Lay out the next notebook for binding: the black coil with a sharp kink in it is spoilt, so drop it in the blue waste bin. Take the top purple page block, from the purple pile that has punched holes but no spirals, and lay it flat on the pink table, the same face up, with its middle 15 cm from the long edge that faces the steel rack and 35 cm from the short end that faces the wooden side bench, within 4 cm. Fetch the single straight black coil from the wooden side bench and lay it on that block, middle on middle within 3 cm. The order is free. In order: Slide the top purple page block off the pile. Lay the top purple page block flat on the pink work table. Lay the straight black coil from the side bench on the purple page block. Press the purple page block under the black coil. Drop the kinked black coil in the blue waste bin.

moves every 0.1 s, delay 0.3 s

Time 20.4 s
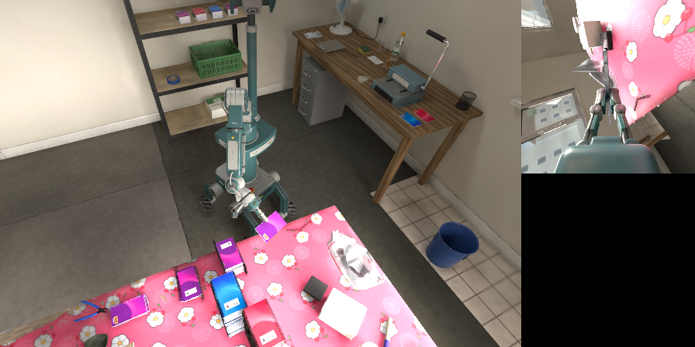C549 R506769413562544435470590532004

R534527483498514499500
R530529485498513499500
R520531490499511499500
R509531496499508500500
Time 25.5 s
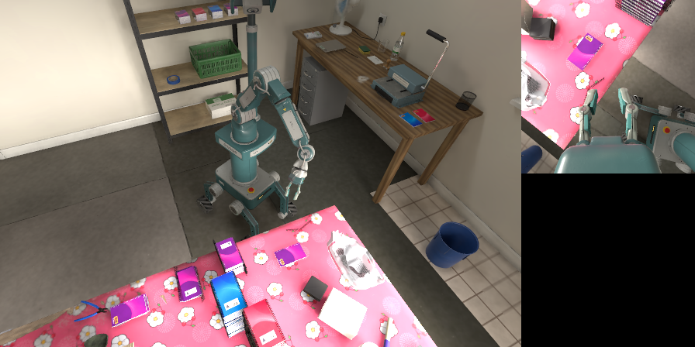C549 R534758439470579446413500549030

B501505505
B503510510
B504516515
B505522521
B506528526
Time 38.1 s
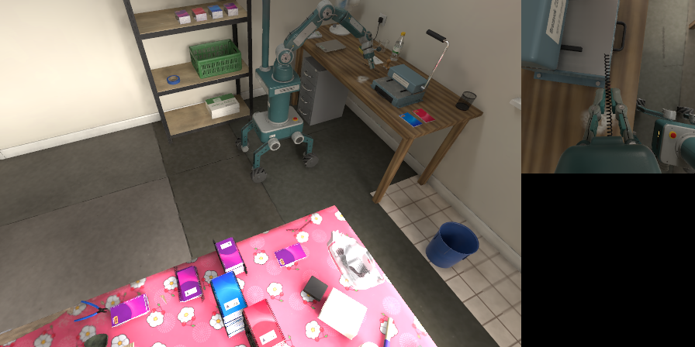C549 R700761710532579447414500448007

B478442421
B479444424
B480446426
B481450431
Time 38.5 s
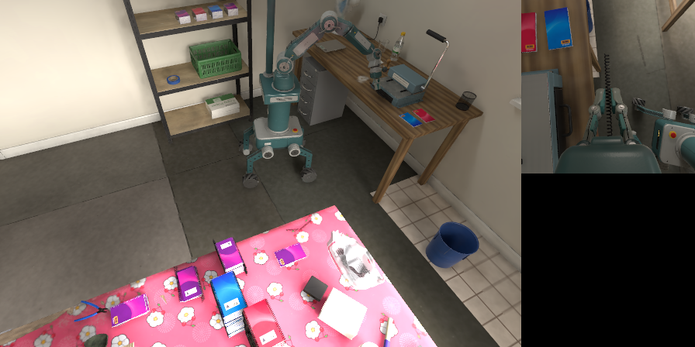C549 R689761645518579441405500470007

B483455438
B485460445
B488465453
B491471461
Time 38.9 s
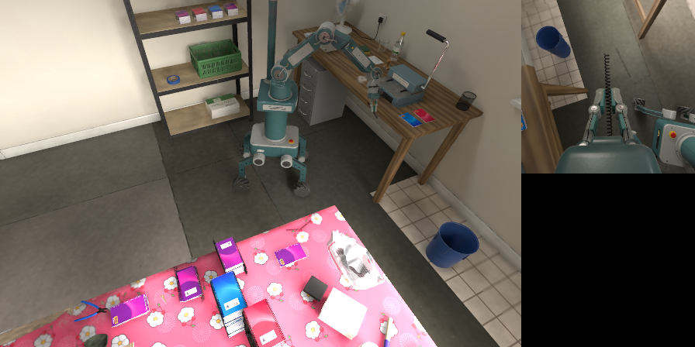C549 R666761590505579439400500491007

B493479471
B495487481
B498494491
B503497494
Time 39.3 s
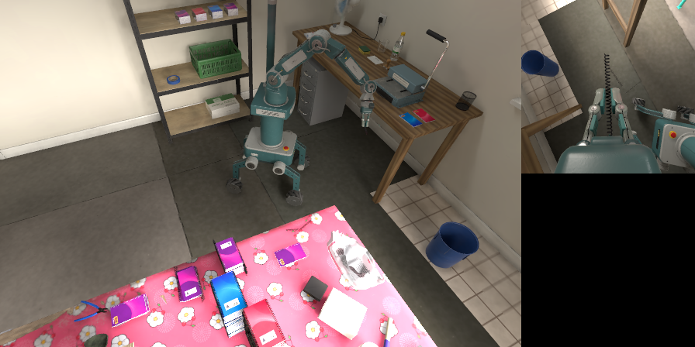C549 R646761560497579439400500505007

B510495488
B517489478
B524483467
B531478457
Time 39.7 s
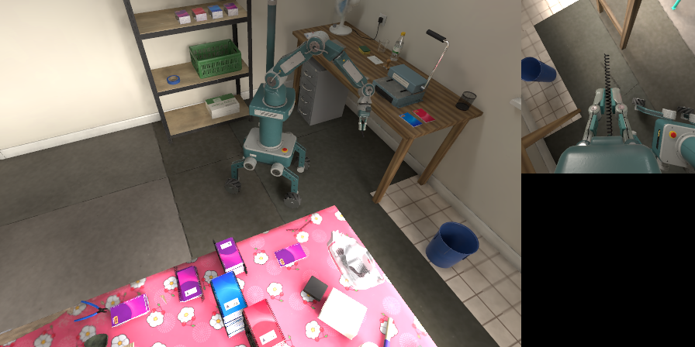C549 R642760554495579438400500508007

B537474448
B542471441
B546469434
B549466429
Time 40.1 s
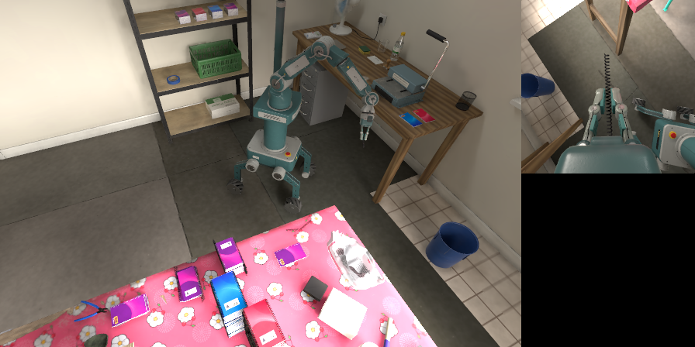C549 R639760535489578439402500517007

B551464425
B553462422
B554461421
B554461421
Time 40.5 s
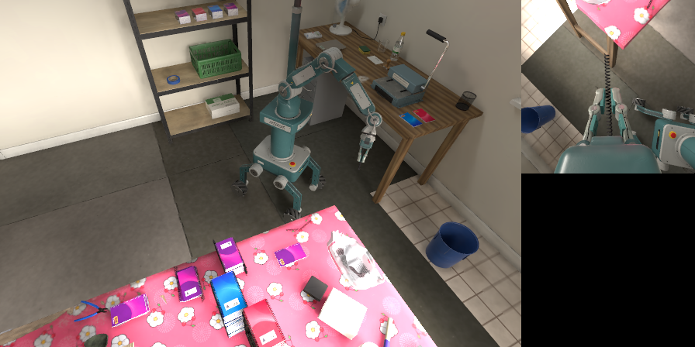C549 R626761495477579442407500536007

B553462422
B551464426
B547467432
B543470437
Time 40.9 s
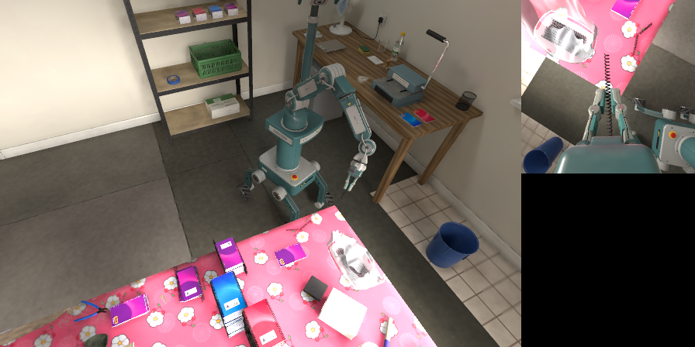C549 R600761451465579450418500557007

B538474444
B533478453
B526483462
B519487472
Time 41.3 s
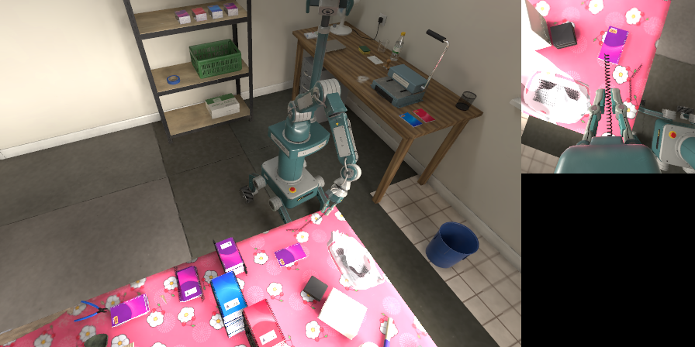C549 R565761416454579459434500575007

B512492482
hold
hold
hold
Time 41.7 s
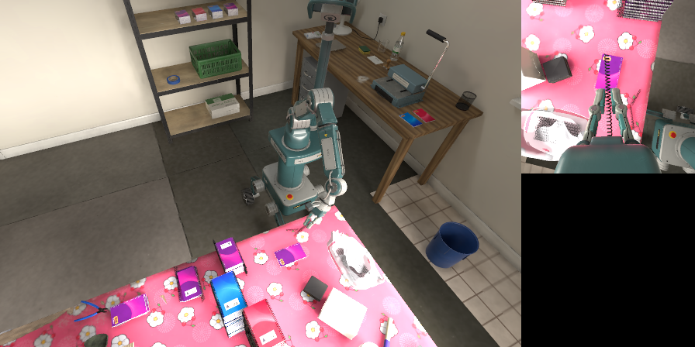C549 R548761404450579464441500581007

hold
hold
hold
R496507498500501500500
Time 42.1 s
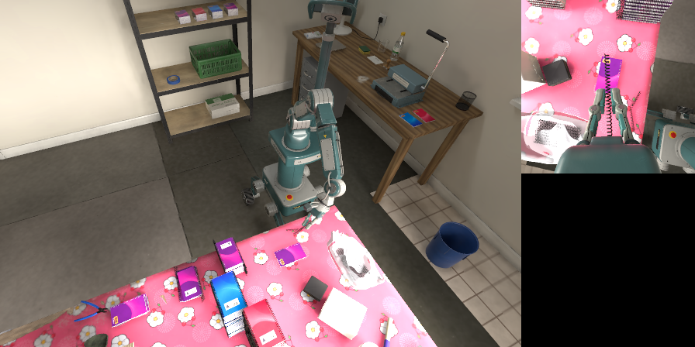C549 R546761403450579464442500582007

R491517495500503500500
R486528491500505500500
R482535488500507500500
R480539487500507500500
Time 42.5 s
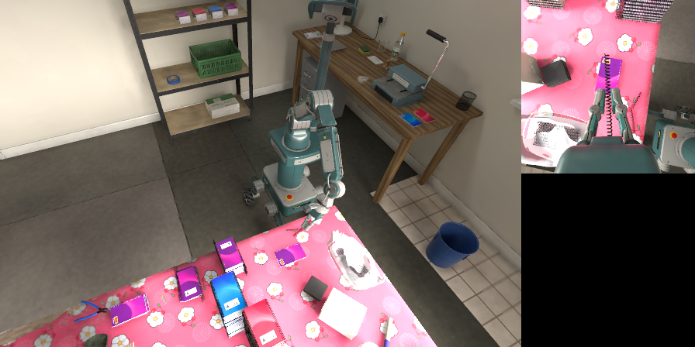C549 R545763402449579465443500582007

R480539487499507500500
R482539488499507500500
R484539490500506500500
R488535493500505500500
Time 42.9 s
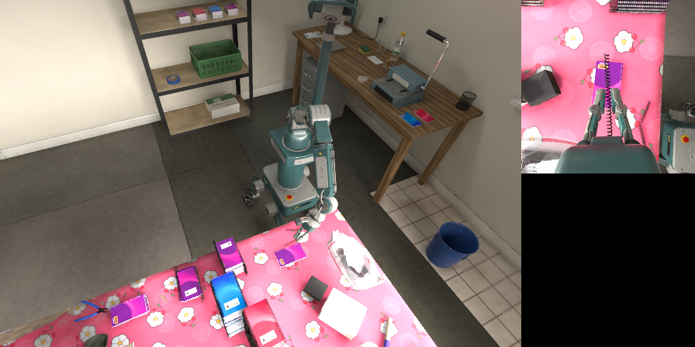C549 R537779397446579471452500588007

R493531496499504500500
R496523498499503500500
R497516499500502500500
R499510500
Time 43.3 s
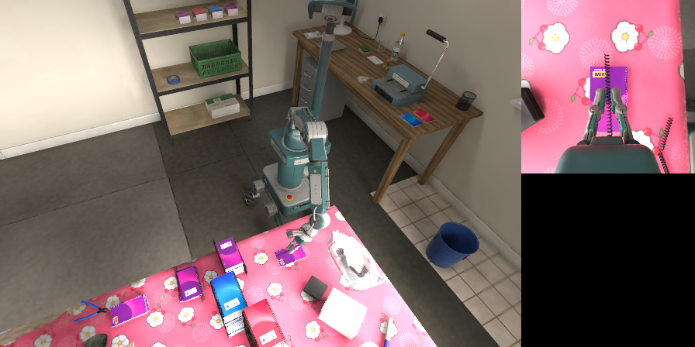C549 R531796392444579476460500592007

R500506501
R500502501
R500500501
hold
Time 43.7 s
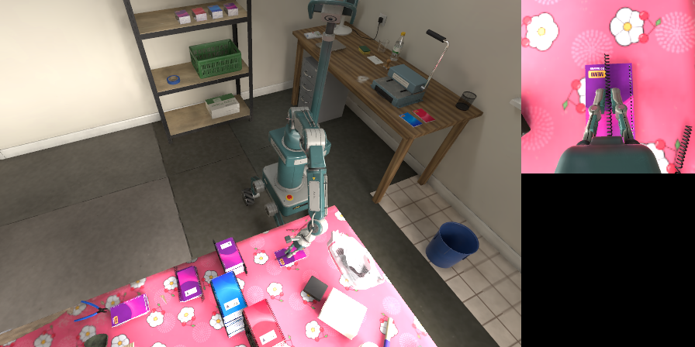C549 R530803392443579477462500593007

R500499501500501500500
hold
hold
R500499501500500500517
hold
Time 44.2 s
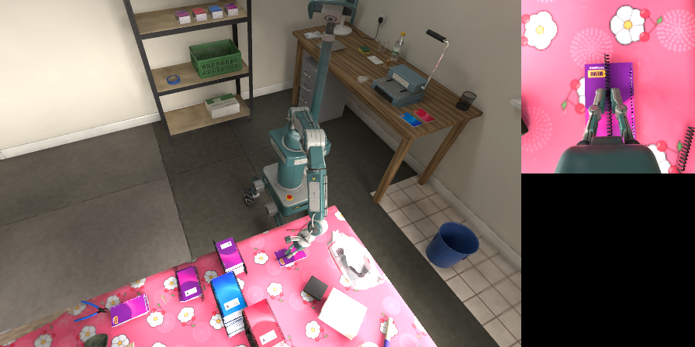C549 R530804392443579477463500593007

hold
hold
hold
hold
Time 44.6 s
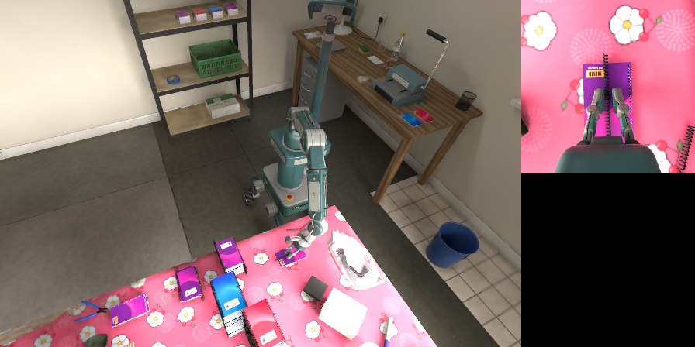C549 R530804392443579477463500593018

R501489503500499500500
R503479506
R508472514500497499500
R513473524501495498503
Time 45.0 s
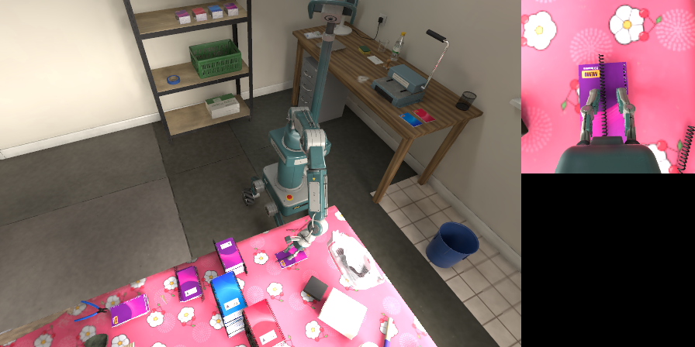C549 R530804392443579477463500593025

R518481532501493498500
R521492538501492498504
R522498540502492498500
R523499540502491498500
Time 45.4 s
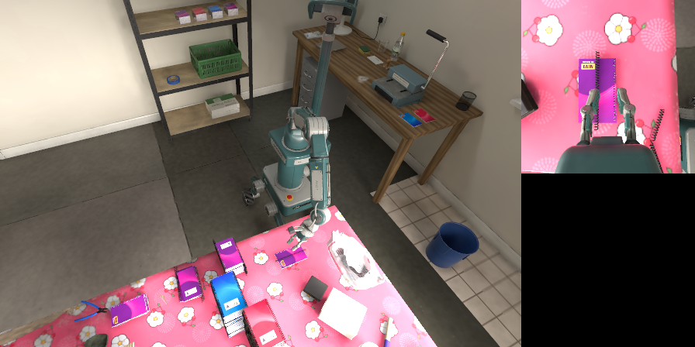C549 R534793399446580474457500590027

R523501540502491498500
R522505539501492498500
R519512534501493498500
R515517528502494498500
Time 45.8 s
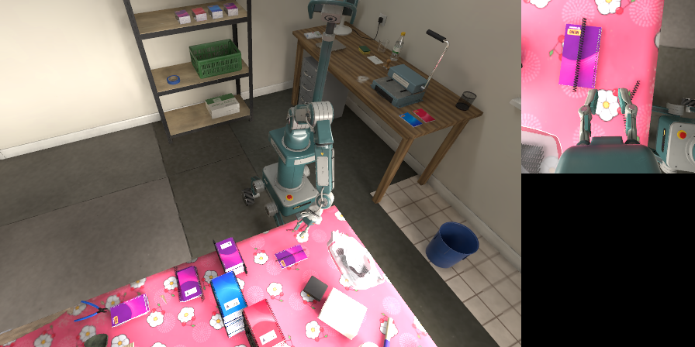C549 R545793416452582469446500584029

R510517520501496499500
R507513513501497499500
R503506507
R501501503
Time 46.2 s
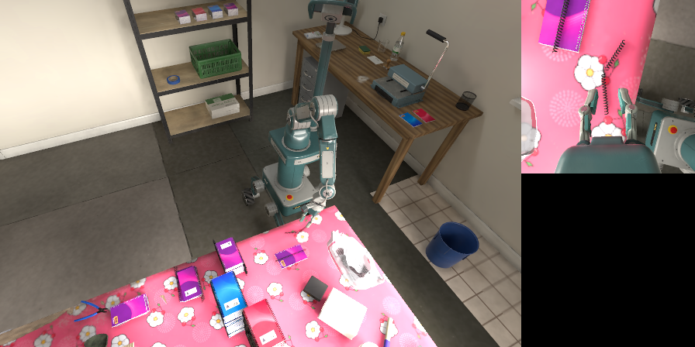C549 R553799429457584466438500578029

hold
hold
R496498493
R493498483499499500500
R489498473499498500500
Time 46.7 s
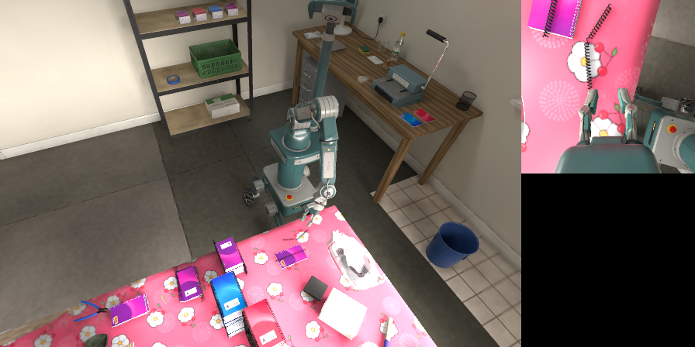C549 R555802432458584466436500577029

R487498468500498500500
R490498473
R493498482500499500500
R496498492
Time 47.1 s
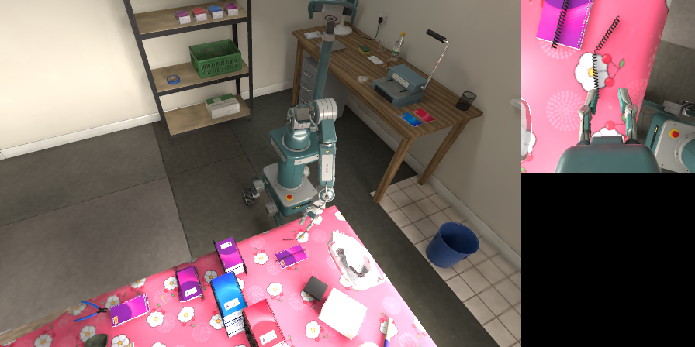C549 R552802425459584465435500576029

hold
hold
hold
R500500501500499500500
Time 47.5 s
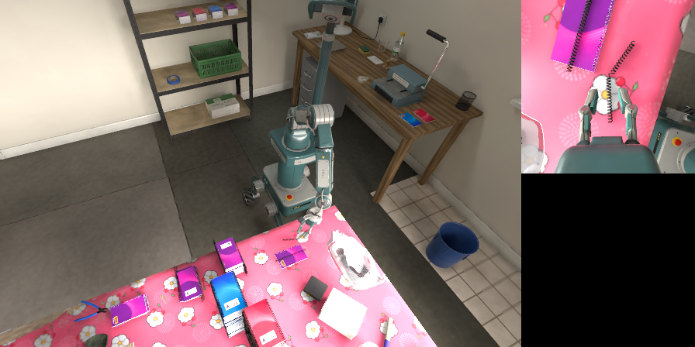C549 R548801416459584465434499575029

R499502501
R499504502500498500500
R499504502
R499504502500499499500
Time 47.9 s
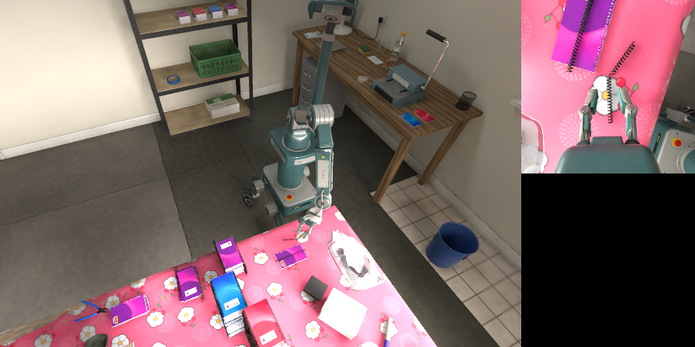C549 R548802416459584464433499574029

R499504501
R499504501
R500504501
R500504501
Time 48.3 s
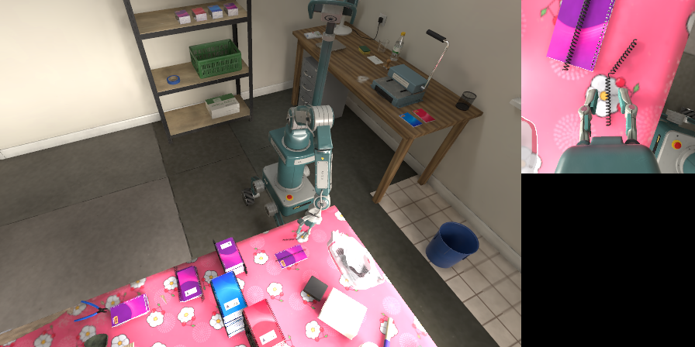C549 R548804416461584464432500573029

R500499501
hold
hold
hold
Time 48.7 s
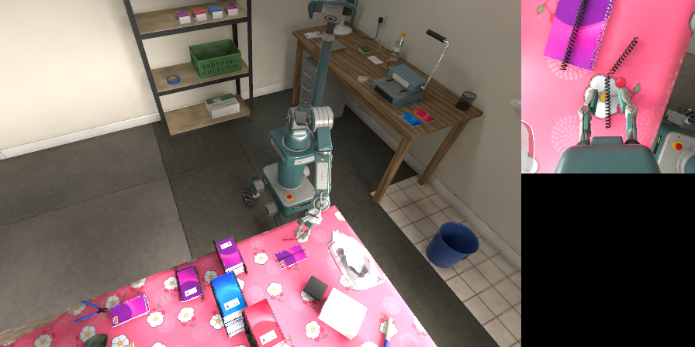C549 R548805416461584463432500573029

hold
hold
R500498501499500500490
R500498501499500500490
R500498500500500500487
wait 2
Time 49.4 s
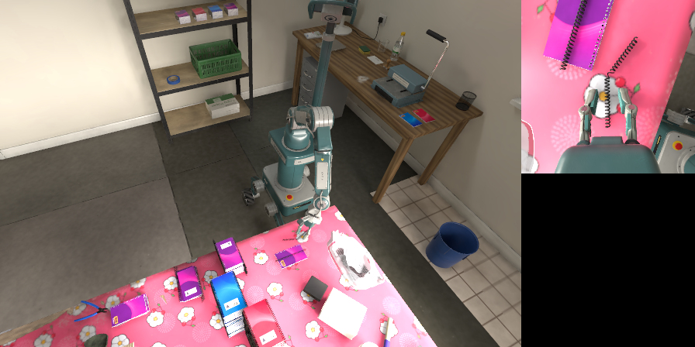C549 R548805417461584463432500573026

hold
R499499501500500500487
hold
hold
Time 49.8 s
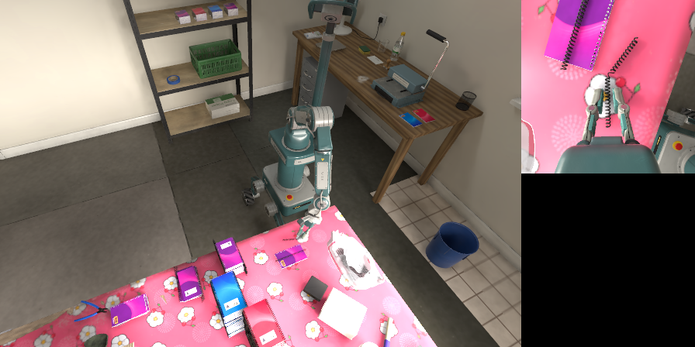C549 R548805416461584463432500573013

hold
R500495501
R501485501
R504473503
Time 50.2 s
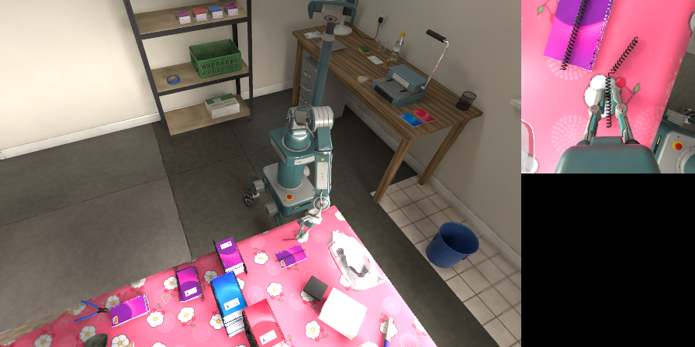C549 R548805416461584463432500573008

R509460506
R515452509
R522452513
R525456515
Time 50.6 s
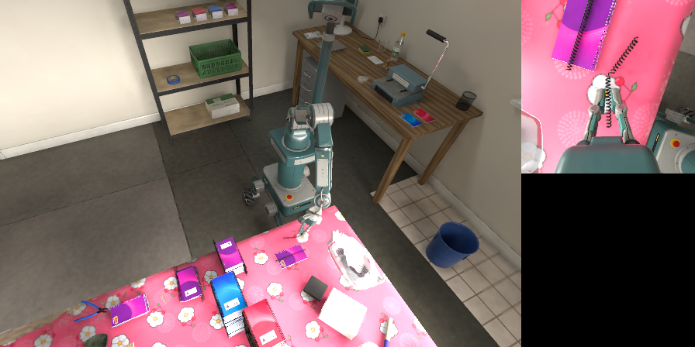C549 R548801417461584463432500573007

R522465514
R516475510
R507487505
hold
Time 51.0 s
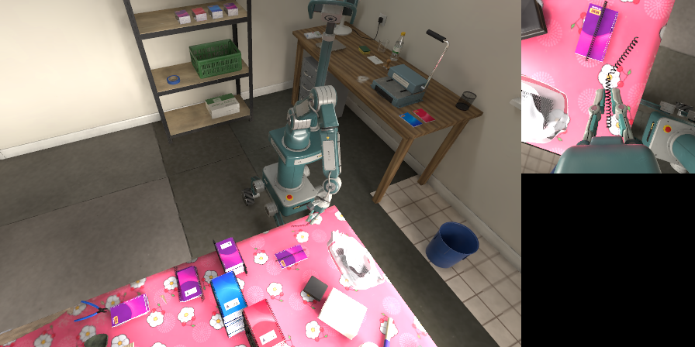C549 R557780422461584463432500573007

hold
hold
hold
B503504505
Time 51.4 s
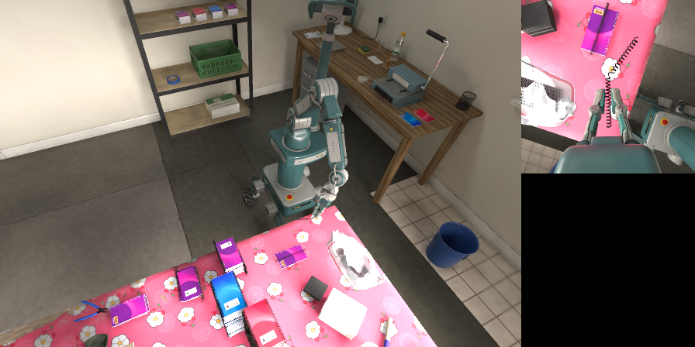C549 R562773424461584463432500573007

B509513518
B516525533
B522536547
B527545558
B530550565
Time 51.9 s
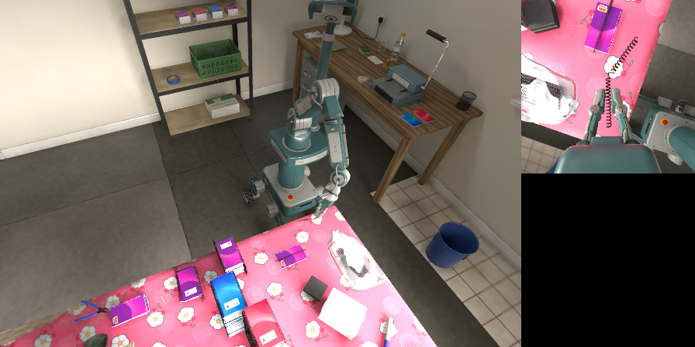C549 R566774423462585462430500571007

B532552570
B531551570
B529548566
B526542558
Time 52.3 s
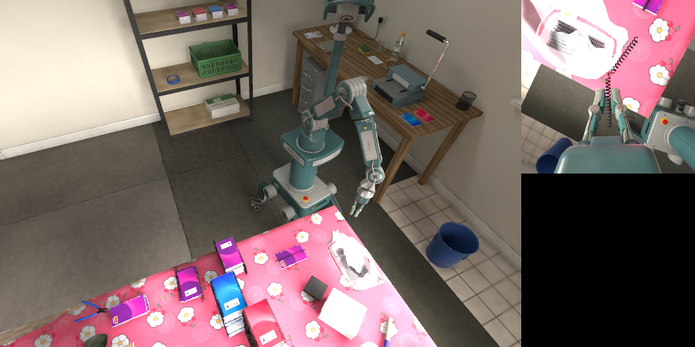C549 R611773426468584457419500559007

B521533547
B515523533
B508511517
B505502507
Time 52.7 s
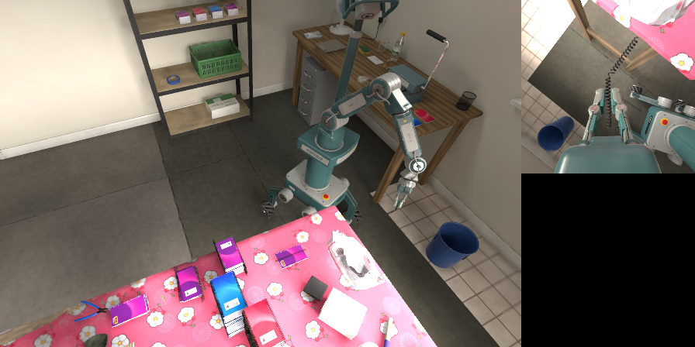C549 R662773438477584451409500542007

B511498510
B524497518
B537498527
B546498536
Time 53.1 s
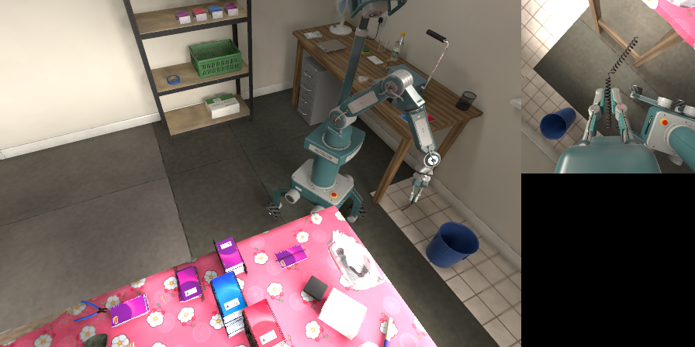C549 R678773443480584449407500536007

B554498543
B560497547
B564496550
B564496552
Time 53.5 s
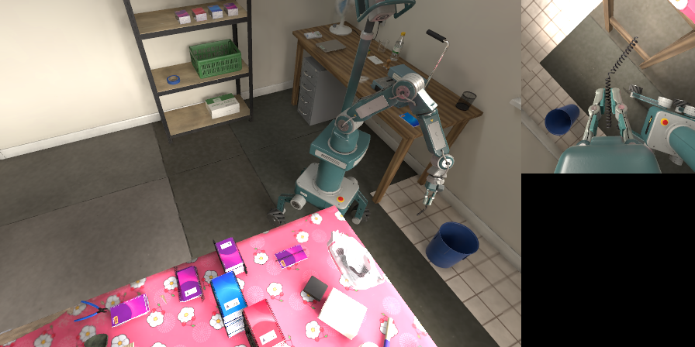C549 R697773438485584448404500528007

B563496551
B560496549
B554496544
B546497538
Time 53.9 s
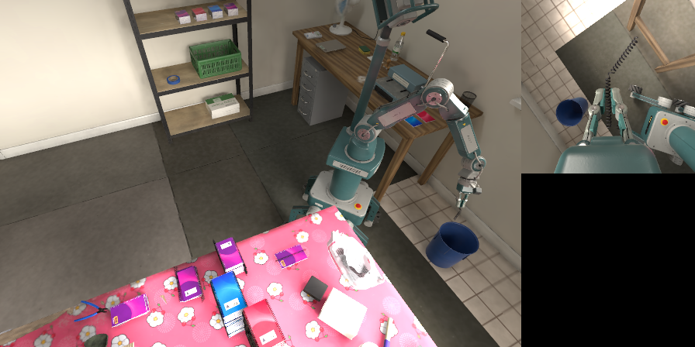C549 R730773435491584447401500516007

B537497530
B526498521
B515498512
hold
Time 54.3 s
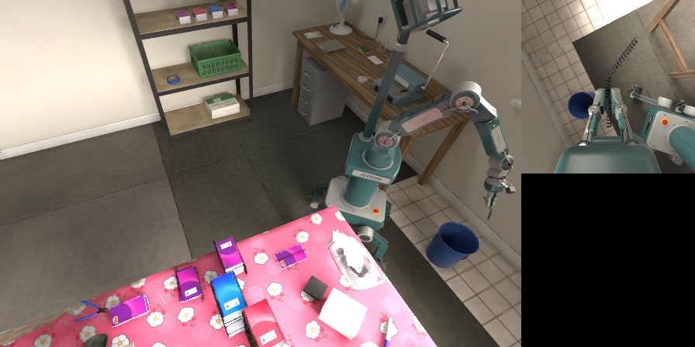C549 R768773436500584446400500500007

hold
hold
hold
hold
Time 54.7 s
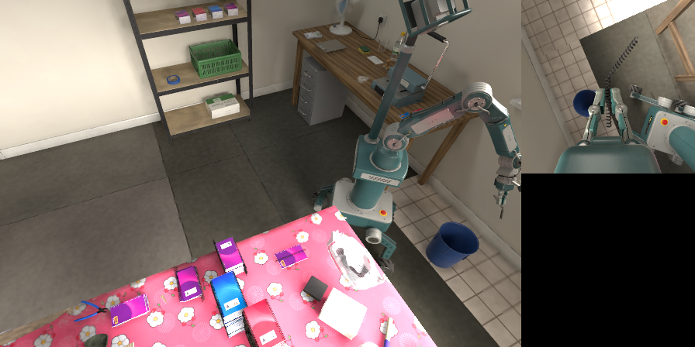C549 R779773438502584446400500496007

R503508504500499500500
R507518509500498500500
R512530514499496500500
R515538517499495499500
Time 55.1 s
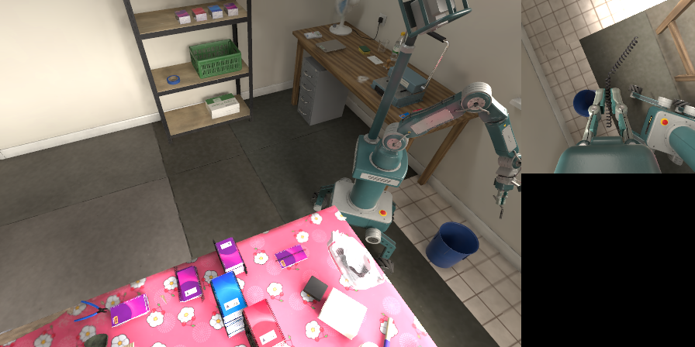C549 R778773438502584446400500496007

R517542519499494499500
R517541519499494499500
R517542519499495499500
R517542519500495499500
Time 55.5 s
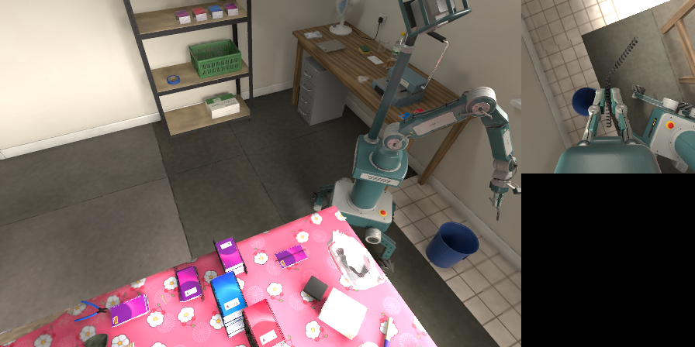C549 R783784442504584446400500492007

R516542519500494500500
R516542518499494500500
R517542519499494499500
R517541519500494499500
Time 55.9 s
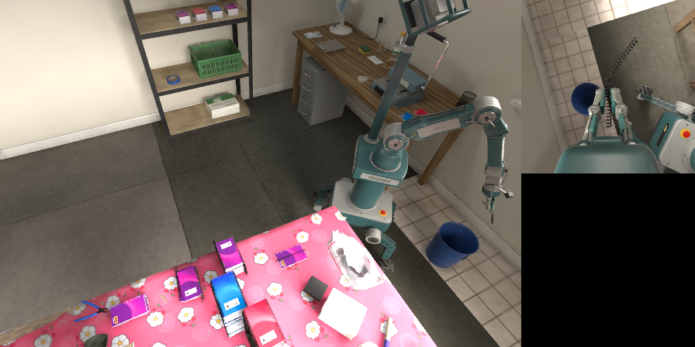C549 R792805451510583445401500483007

R517541519500494499500
R517542519499495499500
R517542518499495499500
R517541518499494499500
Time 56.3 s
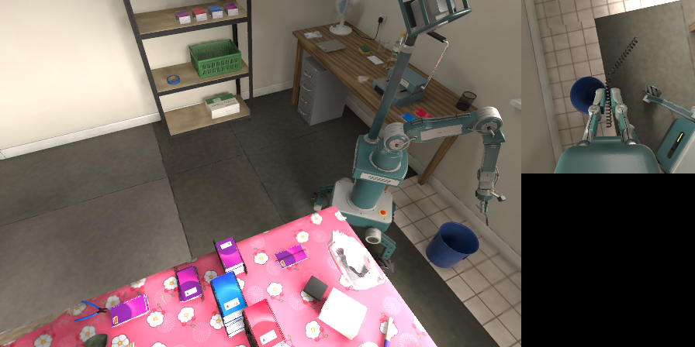C549 R800824459515583445403500474007

R517541518500494499500
R517542519500494499500
R517541518499494499500
R518541519499494499500
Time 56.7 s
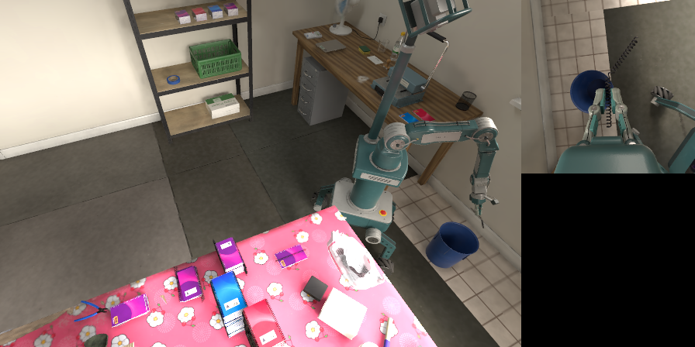C549 R808844467519582446406500467007

R518542519500495500500
R517541518500495500500
R516537516499495499500
R514533515499495499500
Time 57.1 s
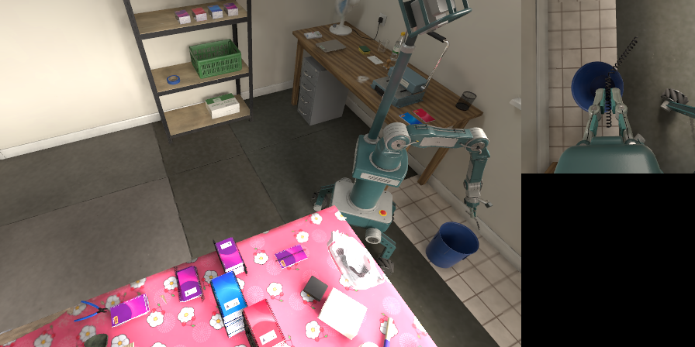C549 R816863475524581447409500459007

R511525511500496499500
R508517508500497499500
R504507504
R501501501
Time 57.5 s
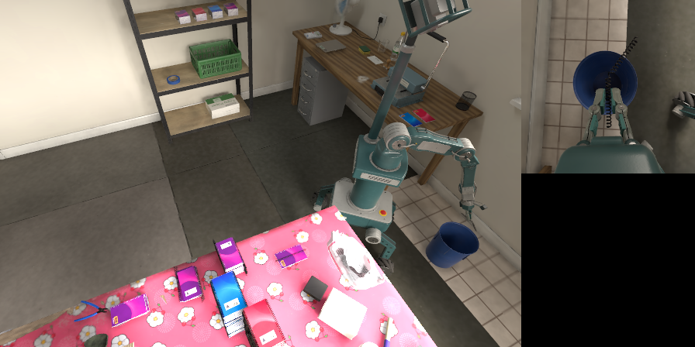C549 R823880483528580447412499453007

hold
hold
hold
hold
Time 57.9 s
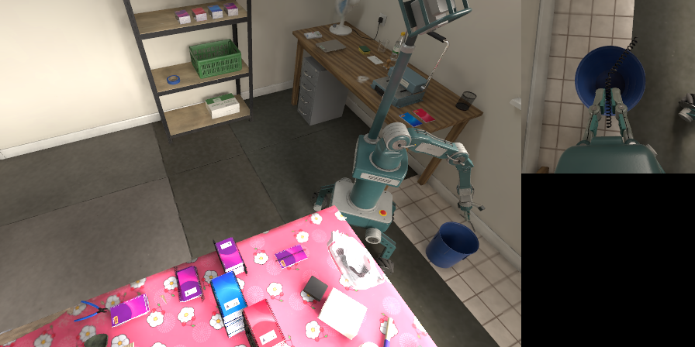C549 R825885485530580448413500450007

hold
R500498499
hold
R499498499
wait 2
R499498500500500500532
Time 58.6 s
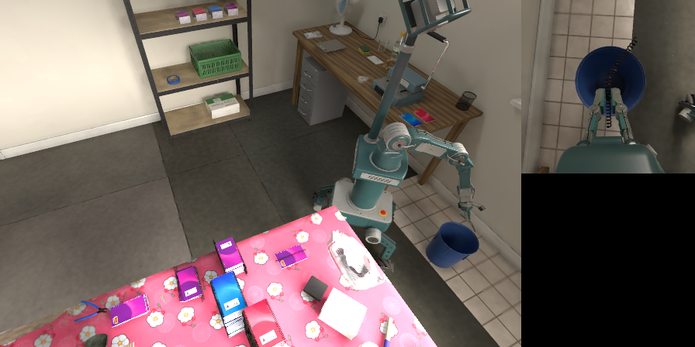C549 R826885485530580448413500450007

hold
hold
hold
hold
hold
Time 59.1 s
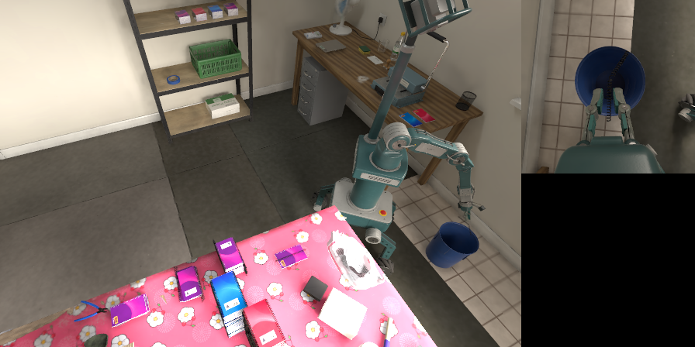C549 R825885485530580448413500450014

R498492500500500500505
R496482500
R493470501500500500512
R489458501
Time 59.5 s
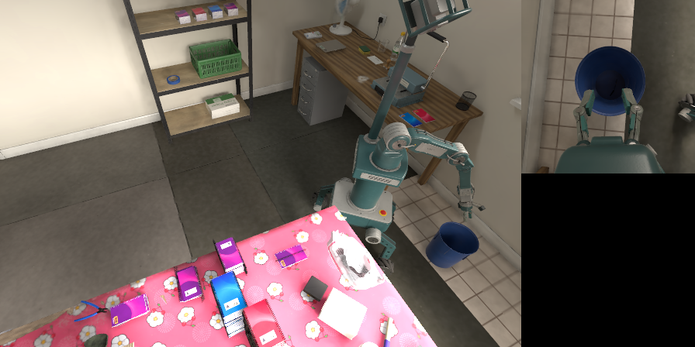C549 R825885485529580448413500450040

R488450502500500500510
R487448502
R487451502500500500508
R488455501
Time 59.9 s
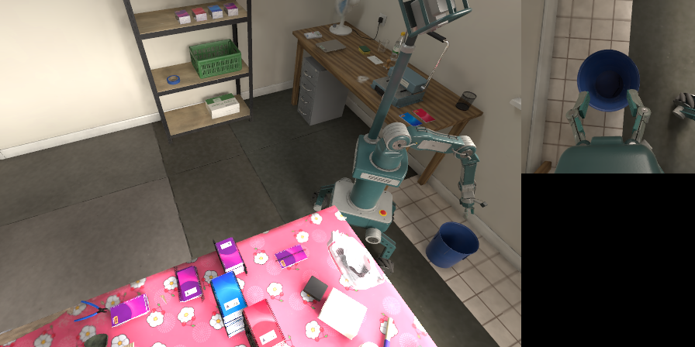C549 R823874485530580448413500450053

R490463501500501501505
R493472501
R495482500500500500500
hold
